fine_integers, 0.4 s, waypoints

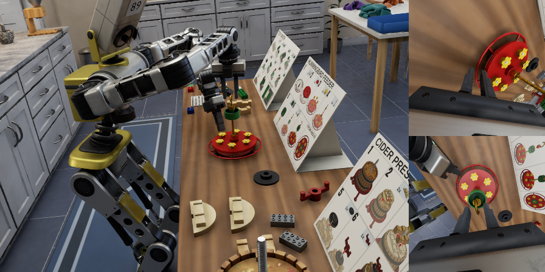R 430 61 999, 0 0 -100, 100 6 0, 30. L 363 155 824, 27 -39 -88, 50 -73 47, 16. Base. Camera 688 -1250 1506, -24 86 -44, 97 22 -10
43020,6094,99868,-21566,-22803,44,2990,36342,15517,82387,25480,7915,1982,1615,0,0,0

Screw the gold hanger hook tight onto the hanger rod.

38486,2803,103534,-21480,-22899,42,6616,35006,17513,88509,25450,7924,2015,5787,1,1,0
